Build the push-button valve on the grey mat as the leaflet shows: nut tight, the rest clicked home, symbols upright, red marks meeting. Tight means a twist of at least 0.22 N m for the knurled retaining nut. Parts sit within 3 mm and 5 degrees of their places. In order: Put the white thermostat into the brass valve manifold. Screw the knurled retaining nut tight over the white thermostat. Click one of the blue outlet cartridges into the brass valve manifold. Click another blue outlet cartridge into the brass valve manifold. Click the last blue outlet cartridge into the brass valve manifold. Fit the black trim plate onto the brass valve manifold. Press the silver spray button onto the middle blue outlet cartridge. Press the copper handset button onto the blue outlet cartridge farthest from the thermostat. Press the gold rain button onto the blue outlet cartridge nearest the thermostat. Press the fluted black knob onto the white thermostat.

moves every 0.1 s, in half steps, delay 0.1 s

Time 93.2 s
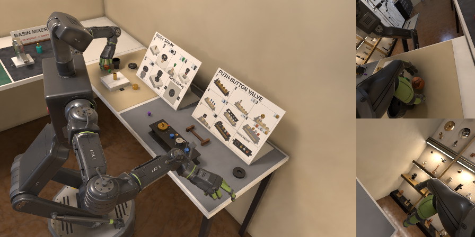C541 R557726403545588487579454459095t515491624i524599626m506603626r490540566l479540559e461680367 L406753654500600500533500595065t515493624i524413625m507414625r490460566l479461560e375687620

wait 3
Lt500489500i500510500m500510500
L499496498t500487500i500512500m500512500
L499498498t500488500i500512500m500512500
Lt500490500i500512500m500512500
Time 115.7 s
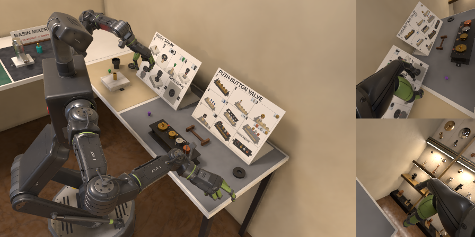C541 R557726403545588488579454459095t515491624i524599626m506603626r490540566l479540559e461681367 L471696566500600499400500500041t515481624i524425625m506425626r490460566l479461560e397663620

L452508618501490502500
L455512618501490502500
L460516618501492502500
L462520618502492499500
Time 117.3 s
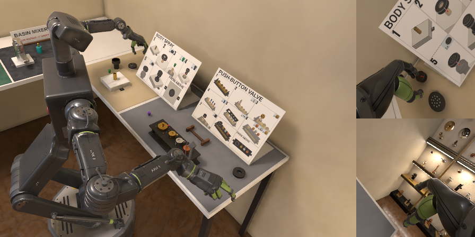C541 R557726403545588487579454459095t515491624i524599626m506603626r490540566l479540559e461680367 L462733668503600505404504472041t515481624i524425625m506425626r490460566l479461560e374679620

L570564542491492504500
L559550525494494502500
L534526511498496501500
L513506498
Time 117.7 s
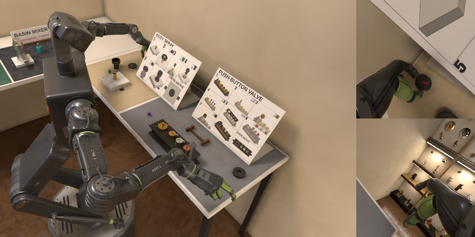C541 R558726404545588487579454459095t515491624i524599626m506603626r490540566l479540559e461680367 L473744675500600499405500468041t515481624i524425625m506425626r490460566l479461560e392680622

hold
hold
hold
hold
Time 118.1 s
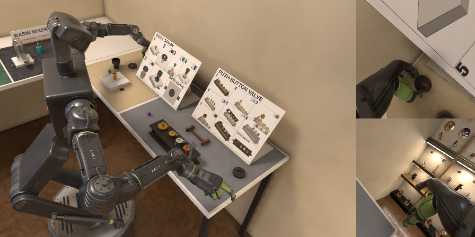C541 R557726403545588487579454459095t515491624i524599626m506603626r490540566l479540559e461680367 L473744675500600500405500468041t515481624i524425625m506425626r490460566l479461560e394680622

hold
L502496496
hold
hold
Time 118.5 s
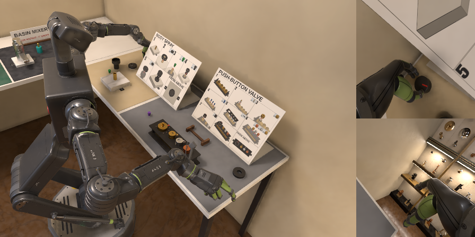C541 R557726403545588487579454459095t515491624i524599626m506603626r490540566l479540559e461680367 L474744674500600500405500468041t515481624i524425625m506425626r490460566l479461560e394680622

hold
L499520498t500508500i500492500m500492500
L501540497t500520500i500480500m500480500
L499536498t500520500i500480500m500480500
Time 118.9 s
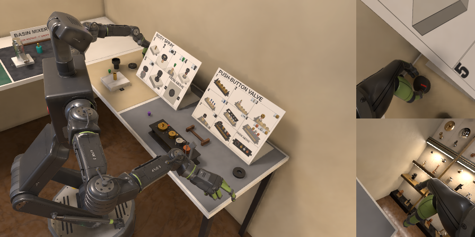C541 R557726403545588487579454459095t515491624i524599626m506603626r490540566l479540559e461680367 L474748674500600500405500468049t515485624i524421626m506421626r490460566l479461560e394681622

L498520501t500514500
L497508499
hold
hold
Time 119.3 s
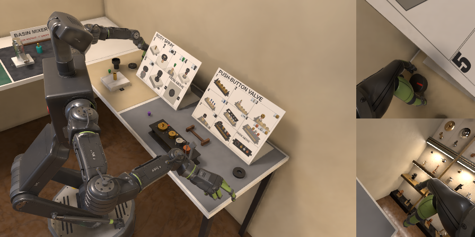C541 R557726403545588487579454459095t515491624i524599626m506603626r490540566l479540559e461680367 L474752674500600500405500468084t515503625i524404626m506404626r490460566l479461560e396683622

hold
hold
hold
L497496499
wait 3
Lt500489500i500511500m500511500
L497496499
L497498499t500490500i500511500m500511500
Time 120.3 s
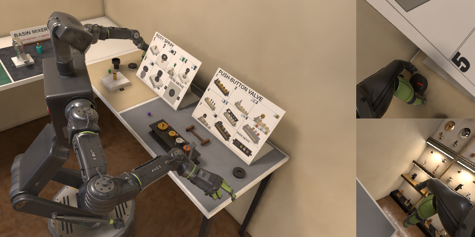C541 R557726403545588487579454459095t515491624i524599626m506603626r490540566l479540559e461680367 L474752674500600500405500468073t515498625i524410626m506410626r490460566l479461560e395683622

Lt500491500i500511500m500512500
Lt500490500i500510500m500510500
Lt500491500i500504500m500506500
Lt500501499m500501499
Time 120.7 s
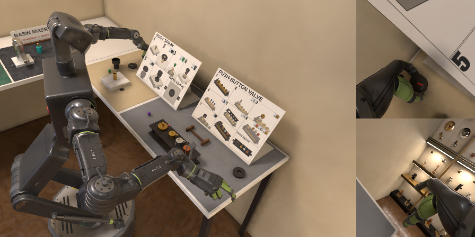C541 R557726403545588487579454459095t515491624i524599626m506603626r490540566l479540559e461680367 L474752674500600500405500468051t515487625i524421626m506422626r490460566l479461560e395683622

L499498498t501490499i499506499m500506498r500500498l500499498
Lt501479496i499512498m500512496r500500497l501500497
L499496498t502472494i499514497m500514496
L499488498r500500497l501499497
L499476498t502471494i499516497m499516496r500500497l501500497
L497462499t502474494
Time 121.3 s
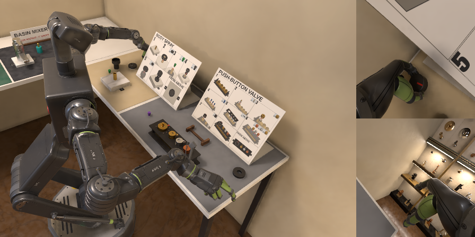C541 R557726404545588487579454459095t515491624i524599626m506603626r490540566l479540559e461680367 L474752674500600500405500468046t515485624i524423625m507424625r490460563l479461556e395683622

L497454499t502475495i498515498m499514497r500500497l500500498
Re500502500 L497466499t502478496i498512498m500512497l500500498e496482501
L499486498t501481497i499511499m500510498r500500497
Lt501483498i499509499m500509498r499499498l500499498
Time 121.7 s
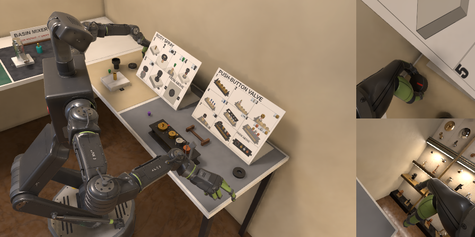C541 R557726403545588487579454459095t515491624i524599626m506603626r490540566l479540559e461681367 L473744674500600500405500468046t515485624i524424626m506425625r491460559l479461553e394680622

Lt501485498m500508498
L495492496500502500500t501487498i499507498m500507498r500499499
L478470489500516500500t501488499i499507499r500499499l500499499
L456446479500534500500
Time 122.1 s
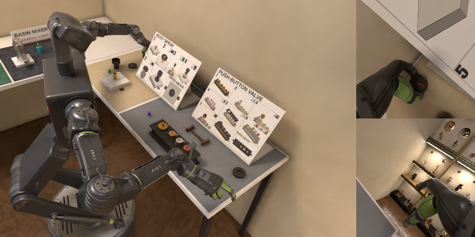C541 R558726404545588487579454459095t515491624i524599626m506603626r490540566l479540559e461681367 L473744674500600500405500468047t515486624i524424626m506424626r490459557l479459552e393680622

L439426464499548498500t501484498i499508499m500508498r500499499
L432412450499556498500t501481497i499509498m500509498r500499499l500499500
L435408438498560501500
L443412425498562501500r499499499
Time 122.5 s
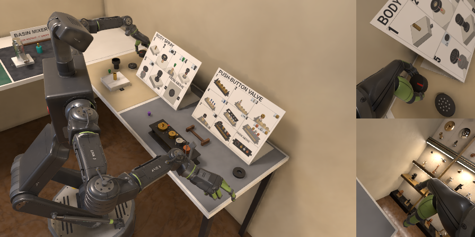C541 R557726403545588487579454459095t515491624i524599626m506603626r490540566l479540559e461680367 L462729667501600500400501501047t515486624i524425626m506425625r490458556l478459551e381678621

L454420413498562501500t501483498
L464428401498562501500
L477436392498562501500
L488444384498562501500
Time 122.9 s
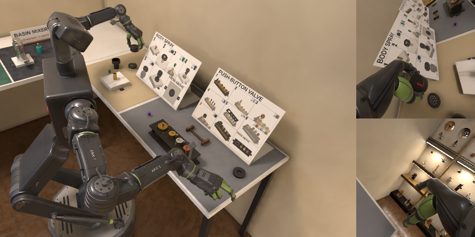C541 R557726403545588487579454459095t515491624i524599626m506603626r490540566l479540559e461681367 L452712648501600501411501546047t515486624i524424625m506425626r490457556l478458551e372677620

L499454379498562501500
L508462378498562501500
L517472377497562502500e537480504
L523480375497562502500
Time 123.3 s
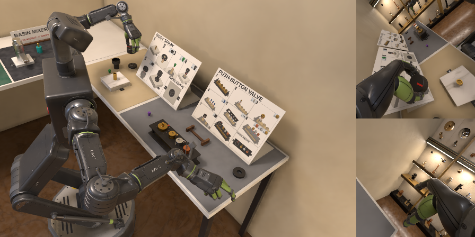C541 R557726403545588487579454459095t515491624i524599626m506603626r490540566l479540559e461681367 L452702619501600501446500584047t515486624i524425625m506425626r490457556l478458551e376675620

L527484374498562501500
L533492375498562501500
L537498377498562501500e591470498
L540502378498560501500e602468490
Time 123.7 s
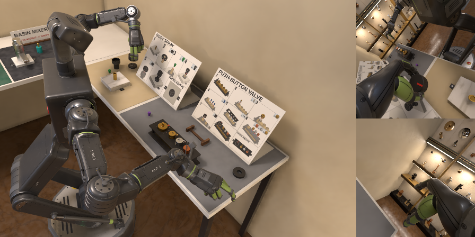C541 R557726403545588487579454459095t515491624i524599626m506603626r490540566l479540559e461681367 L458699596501600500484500599047t515486624i524425625m506425626r490457556l478458551e387671621

L541504380500560500500e611474482
L545508382499560498500e619480472
L546512383497560499500e629486458
L547516385498560501500e630486442
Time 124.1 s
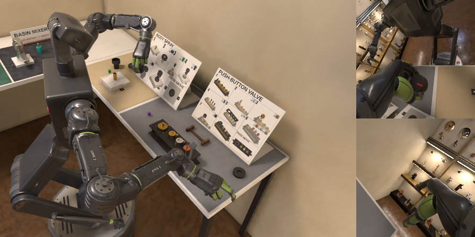C541 R558726403545588487579454459095t515491624i524599626m506603626r490540566l479540559e461681367 L468701569500600501530499595047t515486624i524425625m506425626r490457556l478458551e411665618

L549520388500560500500e629490426
L549522391499560498500e626500411
L550526390499560498500e620508396
L552530392499560498500e611512380
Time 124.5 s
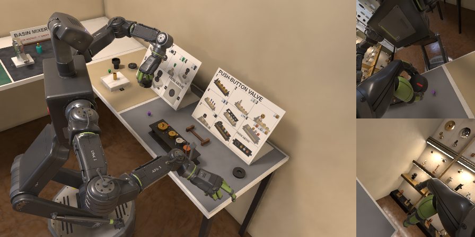C541 R558727403545588487579454459095t515491624i524599626m506603626r490540566l479540559e461681367 L480705544500600500570500571047t515486624i524425625m506425626r490457556l478458551e440663602

L552534396499560498500e596518371
L552538399500560500500e580524360
L551544402500560500500e567526344
L549550408501558497500e545530347
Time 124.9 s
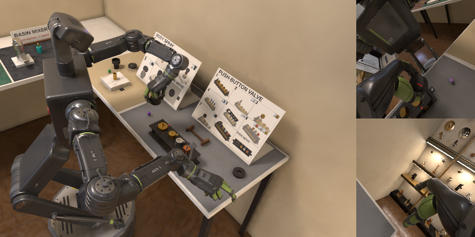C541 R558726403545588487579454459095t515491624i524599626m506603626r490540566l479540559e461680367 L492713521499600500595501532047t515486624i524425625m506425626r490457556l478458551e462667574

L537550433501548497500e526530373
L522546461501536497500e512526412
L507528485501518497500e504512456
L500506500e503504483
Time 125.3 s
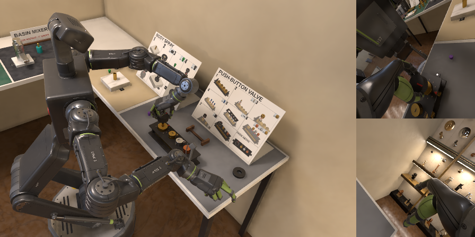C541 R558727403545588488579454459095t515491624i524599626m506603626r490540566l479540559e461681367 L501726505499600500600501494046t515486624i524425625m506425626r490457556l478458551e469674546

hold
L497498502499500498500t502484498i499508499m500508498
L497498499
hold
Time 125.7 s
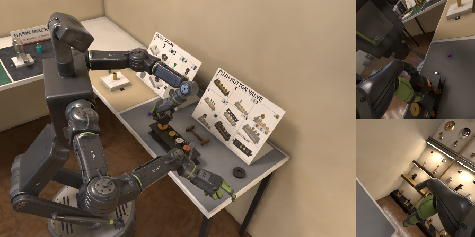C541 R558726403545588487579454459095t515491624i524599626m506603626r490540566l479540559e461681367 L501726505500600500600500494047t515486624i524425625m506425626r490457556l478458551e469674546

L497500502498498501500
L498506504497496502500
L498512504
L497516502
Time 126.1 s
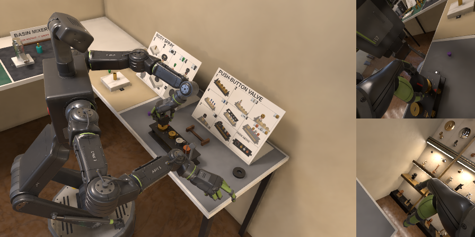C541 R558726403545588488579454459095t515491624i524599626m506603626r490540566l479540559e461681367 L502727505499600498600501495047t515486624i524425625m506425626r490457556l478458551e470675546

L496520501
L496522501
L498524501t501483498
L499518503
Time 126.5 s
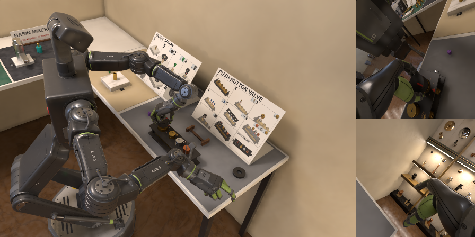C541 R557726403545588488579454459095t515491624i524599626m506603626r490540566l479540559e461681367 L501732505499600498600501496047t515486624i524424625m506425625r490457556l478458551e470679546

L499508503
hold
L498504501
hold
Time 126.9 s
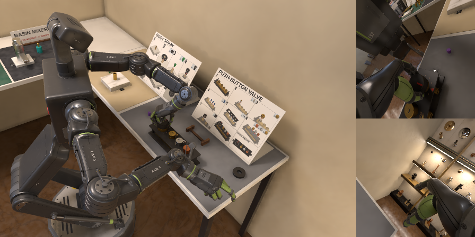C541 R557726403545588488579454459095t515491624i524599626m506603626r490540566l479540559e461681367 L501733505499600498600501495046t515485624i524424625m506425626r490457556l478458551e470679546

hold
L499500503499500498500
L499498503
L499496503
L498494501
Lt500485498m501509498
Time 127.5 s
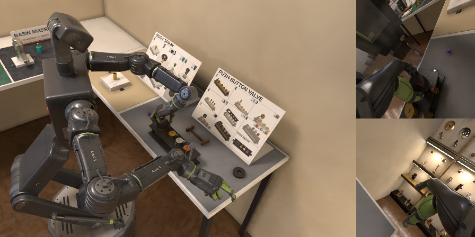C541 R558727403545588488579454459095t515491624i524599626m506603626r490540566l479540559e461681367 L501733505499600498600501495046t515485624i524424626m506424626r490457556l478458551e470679547

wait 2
L499496503t500493499i499505499m500505499
L499498503t500499500i499500500m499500500
Lt500502500i500498500m500498500
Lt500504500i500496500m500496500
L498496501t500510500i500490500m500489500r500501502l500501501
L497492502t500515500i500482500m500480499r501503503l501502505
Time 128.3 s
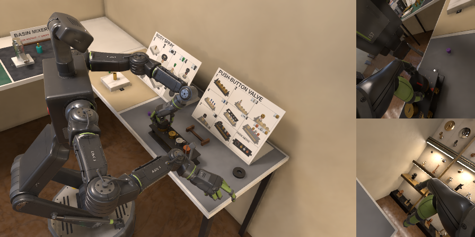C541 R558726403545588488579454459095t515491624i524599626m506603626r490540566l479540559e461681367 L502733505499600498600500496051t515487625i524421626m506421626r490457556l478458551e470679547

L494470502500496500500t500511500i500487500m500485499r500502506l500501503e500482500
L492452506501488497500m500493499r500501504l501502505e497468517
L488458525502464492500m500501500l500501504e492470562
L488474550499438488500i500501500r500500502e482480607
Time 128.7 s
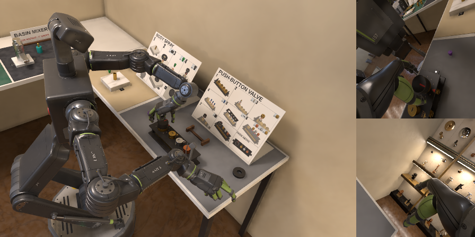C541 R558727403545588488579454459095t515491624i524599626m506603626r490540566l479540559e461681367 L501727506502600499600498503081t515501625i524405626m506404625r490460561l478460556e469674554

L493484571495426486500r500500502e469486628
L501488582494424487500r500500502l501500502e456492627
L507492585493424493500r500500502e451498612
L511492582492424496500r500500502
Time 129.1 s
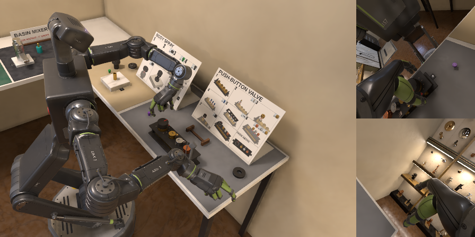C541 R558726404545588488579454459095t515491624i524599626m506603626r490540566l479540559e461681367 L501724519511599500587491549080t515501625i524406626m506406625r490460563l478461559e462672575

L511494582492424498500r500500502
L511494582491426501500
L510496581492426503500e437498570
L506496579492426506500e438496562
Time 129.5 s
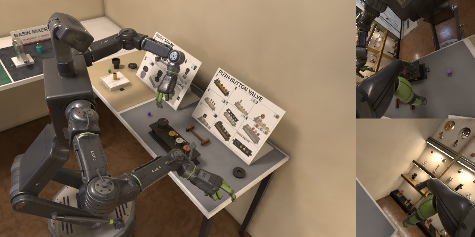C541 R558726403545588488579454459095t515491624i524599626m506603626r490540566l479540559e461681367 L503722537512599500545494589080t515501625i524406626m506406625r490460566l479461560e449673596

L505496577492426506500e437498556
L502498574493424505500e435494550
L496498571495424503500e428494547
L492496569496424501500e425488542
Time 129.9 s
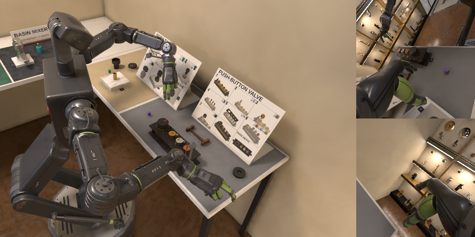C541 R558727403545588488579454459095t515491624i524599626m506603626r490540566l479540559e461681367 L505722556507600500482501598080t515501625i524406626m506406625r490460566l479461560e430671611

L488496567498424497500e423480536
L485498563498426494500
L482498561500426490500
L476500558501426487500
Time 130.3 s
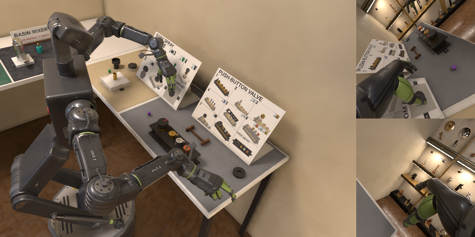C541 R557726403545588488579454459095t515491624i524599626m506603626r490540566l479540559e461681367 L503722569508600502436504577080t515501625i524406626m506406625r490460566l479461560e416668617

L473498553500428483500
L471500546498432480500
L470500545499434477500
L469502546497432475500
